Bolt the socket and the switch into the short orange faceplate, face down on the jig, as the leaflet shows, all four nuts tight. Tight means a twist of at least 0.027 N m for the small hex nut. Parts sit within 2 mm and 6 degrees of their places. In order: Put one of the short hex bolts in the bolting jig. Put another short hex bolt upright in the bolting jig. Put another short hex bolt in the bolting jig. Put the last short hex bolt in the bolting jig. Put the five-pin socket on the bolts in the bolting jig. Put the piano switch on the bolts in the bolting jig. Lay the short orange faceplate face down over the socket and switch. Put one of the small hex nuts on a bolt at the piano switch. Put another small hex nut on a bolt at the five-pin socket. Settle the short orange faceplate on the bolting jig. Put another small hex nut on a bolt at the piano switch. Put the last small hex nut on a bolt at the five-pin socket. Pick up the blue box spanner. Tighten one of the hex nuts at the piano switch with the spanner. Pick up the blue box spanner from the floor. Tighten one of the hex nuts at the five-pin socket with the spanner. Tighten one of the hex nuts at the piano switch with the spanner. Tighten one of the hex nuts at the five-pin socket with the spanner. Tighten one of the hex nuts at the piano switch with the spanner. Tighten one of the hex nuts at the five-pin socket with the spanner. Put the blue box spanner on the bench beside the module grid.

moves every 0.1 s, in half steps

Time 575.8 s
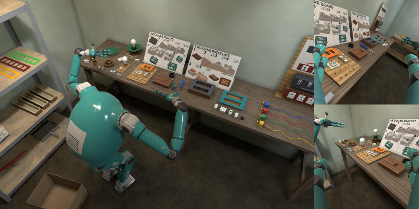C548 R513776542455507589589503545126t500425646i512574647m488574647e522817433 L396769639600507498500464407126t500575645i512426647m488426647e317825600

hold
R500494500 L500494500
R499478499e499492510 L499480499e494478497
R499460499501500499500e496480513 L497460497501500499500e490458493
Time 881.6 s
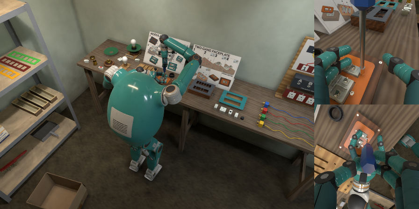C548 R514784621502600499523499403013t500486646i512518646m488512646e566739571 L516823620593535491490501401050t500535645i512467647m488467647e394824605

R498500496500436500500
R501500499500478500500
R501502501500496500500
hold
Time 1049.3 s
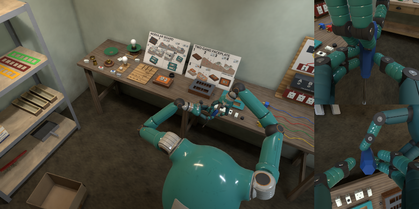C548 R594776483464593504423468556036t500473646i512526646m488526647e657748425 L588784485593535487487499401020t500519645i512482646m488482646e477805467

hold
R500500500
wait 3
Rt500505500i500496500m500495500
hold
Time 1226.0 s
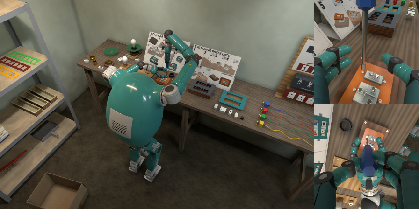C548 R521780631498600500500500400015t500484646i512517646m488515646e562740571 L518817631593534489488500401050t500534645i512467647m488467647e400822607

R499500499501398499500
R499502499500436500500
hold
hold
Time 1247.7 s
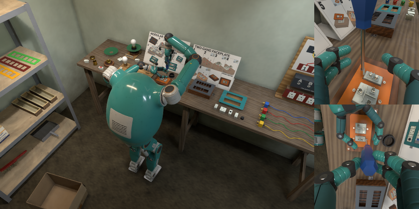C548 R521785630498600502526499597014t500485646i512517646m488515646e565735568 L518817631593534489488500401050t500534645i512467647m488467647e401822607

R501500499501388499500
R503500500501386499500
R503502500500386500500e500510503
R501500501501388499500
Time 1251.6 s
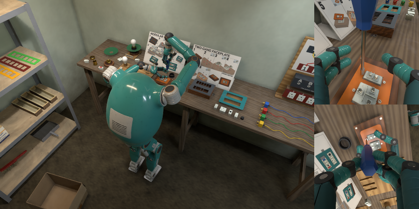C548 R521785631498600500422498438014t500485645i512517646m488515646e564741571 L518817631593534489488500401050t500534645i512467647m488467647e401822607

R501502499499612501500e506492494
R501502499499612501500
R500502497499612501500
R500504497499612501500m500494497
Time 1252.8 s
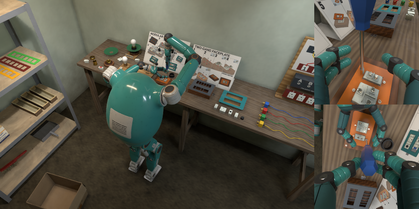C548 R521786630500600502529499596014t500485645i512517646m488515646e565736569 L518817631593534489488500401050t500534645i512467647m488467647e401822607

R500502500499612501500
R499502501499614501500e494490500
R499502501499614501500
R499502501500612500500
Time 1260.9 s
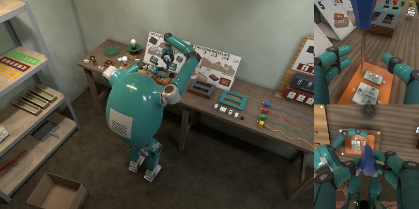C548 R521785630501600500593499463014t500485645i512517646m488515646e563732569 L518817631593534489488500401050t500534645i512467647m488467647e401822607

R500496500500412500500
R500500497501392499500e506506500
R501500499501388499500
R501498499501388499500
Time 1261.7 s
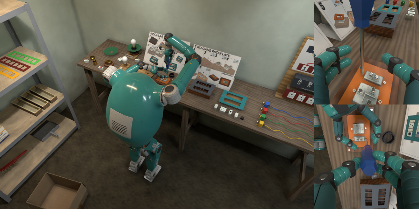C548 R521785630499600502546498589014t500485645i512517646m488515646e565736568 L518817631593534489488500401050t500534645i512467647m488467647e401822607

R503504500500388497500
R501498501501388499500e501506501
R500498500501386499500
R501500501501386499500
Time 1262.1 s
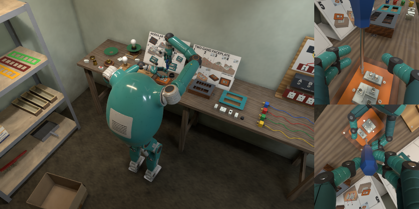C548 R522785630498600502454497589014t500485645i512517646m488515646e566738569 L518817631593534489488500401050t500534645i512467647m488467647e401822607

R501502501500388497500
R500500503500388497500e496502504
R499500501501388499500
R499500501501388499500
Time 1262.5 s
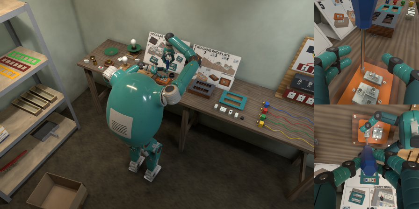C548 R522785631497600501403497525014t500485645i512517646m488515646e566740569 L518817631593535489488500401050t500534645i512467647m488467647e401822607

R499498501501386499500
R500500503501386499500e493502504
R500500503501388499500
R499500501501388499500
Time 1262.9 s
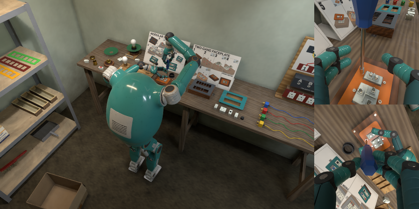C548 R522785631497600500412497452014t500485645i512517646m488515646e564741570 L518817631593534489488500401050t500534645i512467647m488467647e401822607

R497502500500388497500
R497498500500388497500e493498504
R497498500501388499500
R499500499501388499500
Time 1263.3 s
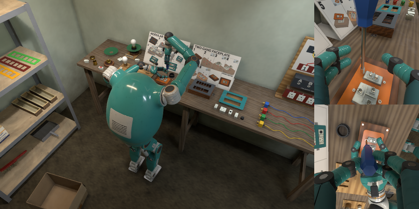C548 R521785631499600498487498401014t500485645i512517646m488515646e563742571 L518817631593534489488500401050t500534645i512467647m488467647e401822607

R499500499501396499500
R500500500500434500500
hold
hold
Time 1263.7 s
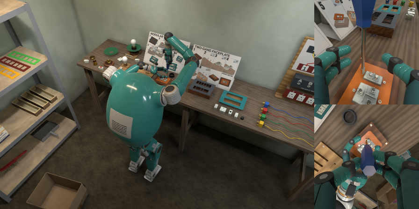C548 R521785631499600498537499407014t500485645i512517646m488515646e563743572 L518817631593534489488500401050t500534645i512467647m488467647e401822607

hold
R497500500500498500500
R497502500
R499504501
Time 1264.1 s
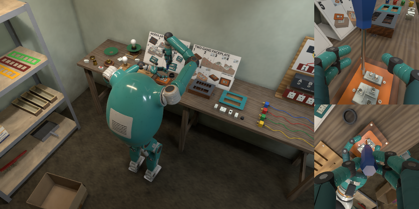C548 R521785631499600498538499407014t500485645i512517646m488515646e563743572 L518817631593534489488500401050t500534645i512467647m488467647e401822607

R500506500500508500500
R500504500500546500500e503494497
R503502500500588500500
R503502500499608501500
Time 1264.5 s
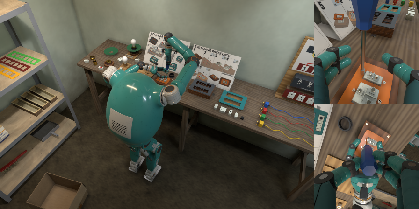C548 R521786631499600499494499400014t500485645i512517646m488515646e563742571 L518817631593534489488500401050t500534645i512467647m488467647e401822607

R501502499499612501500
R501502499499612501500e504494496
R501502499499612501500
R500502500499614501500
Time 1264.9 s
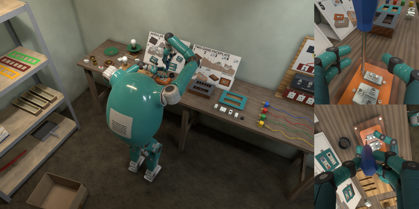C548 R521786631497600499422497438014t500485645i512517646m488515646e564742571 L518817631593534489488500401050t500534645i512467647m488467647e401822607

R500502500499612501500
R501502499499612501500e507494496
R501502499499612501500
R500502500499612501500
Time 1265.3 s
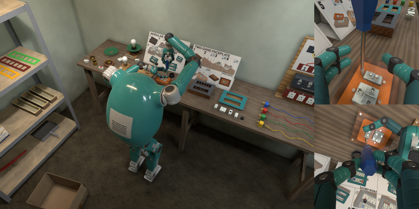C548 R521786631497600500402497517014t500485645i512517646m488515646e565741570 L518817631593534489488500401050t500534645i512467647m488467647e401822607

R500502500499614501500e501490496
R499502499499614501500
R499502499499612501500
R500502500499612501500
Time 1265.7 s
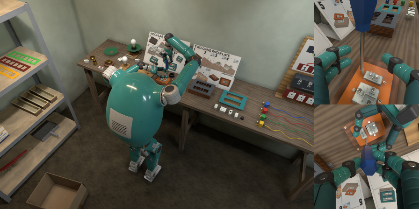C548 R521786630497600501439497579014t500485645i512517646m488515646e565739569 L518817631593534489488500401050t500534645i512467647m488467647e400822607

R500500500499612501500e501488499
R500500500499612501500
R500502500499612501500
R497500500500612500500
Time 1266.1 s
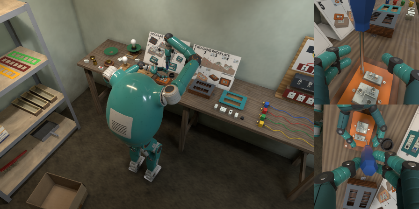C548 R521786630499600502529499596014t500485645i512517646m488515646e565738569 L518817631593534489488500401050t500534645i512467647m488467647e401822607

R499502501500614500500e494486500
R499502501499614501500
R500500500499612501500
R499502501499612501500e494488500
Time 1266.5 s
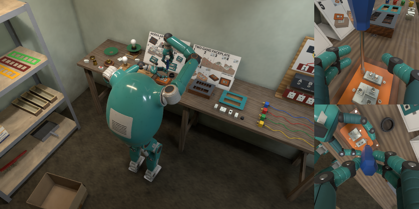C548 R521786631500600501591499542014t500485645i512517646m488515646e564735569 L518817631593534489488500401050t500534645i512467647m488467647e401822607

R500502503499612501500
R501500501499612501500
R500500500499604501500
R500502500500566500500
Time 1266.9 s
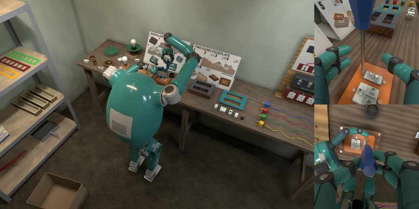C548 R521786631500600499594500466014t500485645i512517646m488515646e563733569 L518817631593534489488500401050t500534645i512467647m488467647e401822607

hold
Rm500494497
hold
R501500501
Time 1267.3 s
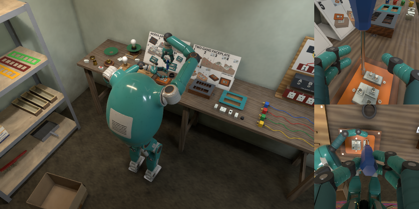C548 R521786631501600500593499462014t500485645i512517646m488514646e563733569 L518817631593534489488500401050t500534645i512467647m488467647e401822607

R501496501500502500500
R500494500500494500500
R499494499500456500500e500496497
R499496499500412500500
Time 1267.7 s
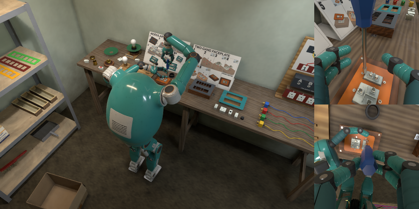C548 R521785631501600500599499484014t500485645i512517646m488514645e563733569 L518817631593534489488500401050t500534645i512467647m488467647e401822607

R500500500501392499500
R500502500501388499500
R501500499501388499500e507506498
R501500499501388499500
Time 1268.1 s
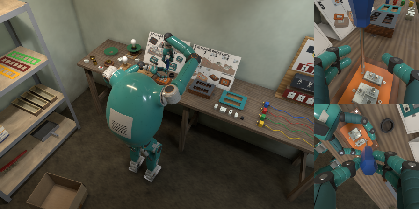C548 R521785631500600502578499562014t500485645i512517646m488514645e564735569 L518817631593534489488500401050t500534645i512467647m488467647e401822607

R500498497500388500500
R499498499500388500500
R500500500501388499500e503506500
R503502500501386499500
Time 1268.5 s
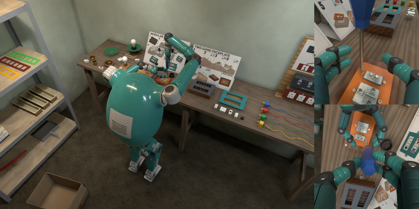C548 R521785630499600502505498600014t500485645i512517646m488514645e565737569 L518817631593534489488500401050t500534645i512467647m488467647e401822607

R503500500501388499500
R500500500501388499500
R500500500501388499500e499504501
R501500501501388499500m500495498
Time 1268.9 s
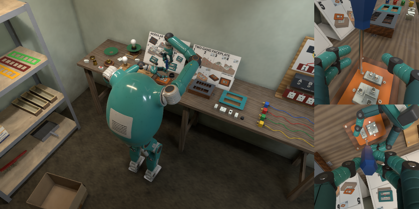C548 R521785630497600501436497577014t500485645i512517646m488514645e565739569 L518817631593534489488500401050t500534645i512467647m488467647e401822607

R501498501501388499500
R501502501501386499500
R501500501501388499500e497502503
R500500500501388499500
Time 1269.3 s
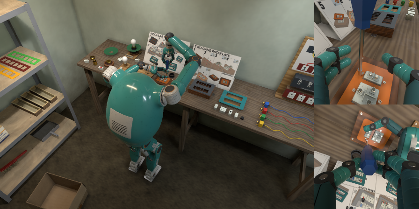C548 R522785631497600500400497493014t500485645i512517646m488514645e565741570 L518817631593534489488500401050t500534645i512467647m488467647e401822607

R499498501501388499500
R499500501501388499500
R499500501501388499500e494500503
R499500501501386499500
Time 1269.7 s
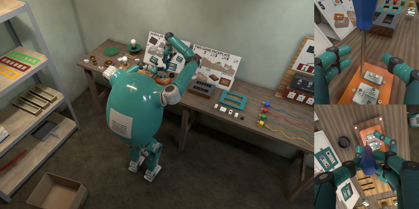C548 R521785631497600499431497428014t500485645i512517646m488514645e564742571 L518817631593534489488500401050t500534645i512467647m488467647e401822607

R499498501503386497500
R500500500501388499500
R500500500501388499500
R500500500501396499500e499498501
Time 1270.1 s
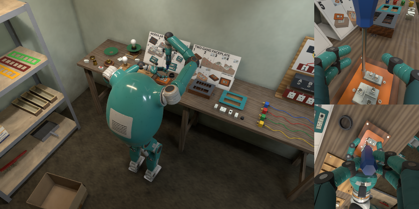C548 R521785631499600499518499402014t500485645i512517646m488514645e563743571 L518817631593534489488500401050t500534645i512467647m488467647e401822607

R497500500501436499500
R500498500500476500500
R500500500500496500500
hold
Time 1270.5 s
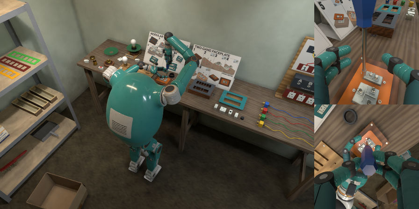C548 R521785631499600499537499407014t500485645i512517646m488514645e563742571 L518817631593534489488500401050t500534645i512467647m488467647e401822607

R500500500
hold
R504500501501500499500
R506502503501498496500
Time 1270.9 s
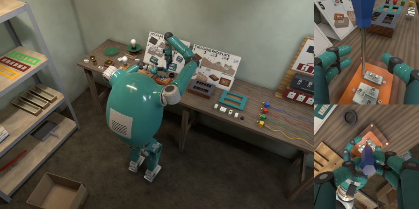C548 R521785631500600499537499407014t500485645i512517646m488514645e563742571 L518817631593534489488500401050t500534645i512467647m488467647e401822607

R504502501
Rm500496499
hold
hold
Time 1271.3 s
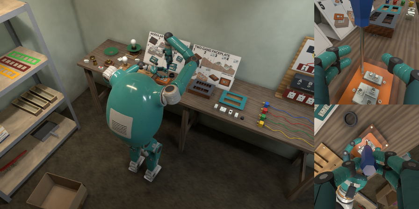C548 R522785631501600499538499407014t500485645i512517646m488515646e563742571 L518817631593534489488500401050t500534645i512467647m488467647e401822607

hold
R497502500
R497504500
R500506500501508501500
R501504499500546503500
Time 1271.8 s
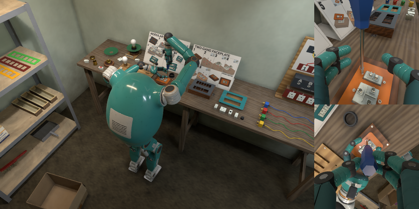C548 R522786631500600500531500405014t500485645i512517646m488515646e563743571 L518817631593534489488500401050t500534645i512467647m488467647e401822607

R503504497499588501500
R503504497499608501500e501496499
R501502499499612501500
R501502499499614501500
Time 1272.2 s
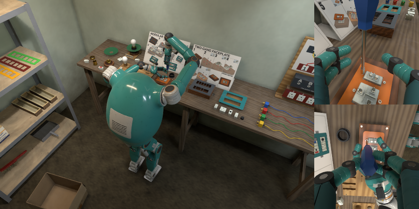C548 R522786631499600499454499411014t500485645i512517646m488515646e563742571 L518817631593534489488500401050t500534645i512467647m488467647e401822607

R500502497499612501500e506496497
R501502496499612501500
R500502497499612501500
R499502499499614501500
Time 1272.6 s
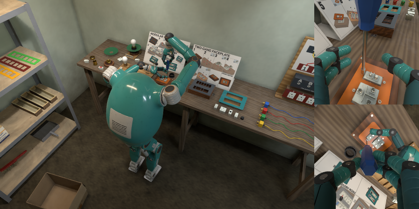C548 R522786630498600499403498475014t500485645i512517646m488515646e564742570 L518817631593534489488500401050t500534645i512467647m488467647e401822607

R497502497499614501500e504492496
R497502497499612501500
R499502499499612501500
R497502500499612501500
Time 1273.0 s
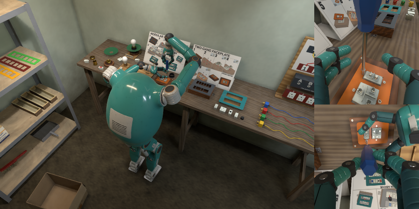C548 R521786630497600500418498557014t500485645i512517646m488515646e565741570 L518817631593534489488500401050t500534645i512467647m488467647e401822607

R497502500499612501500e503490497
R497502500499612501500
R499502501499612501500
R497502503499614501500
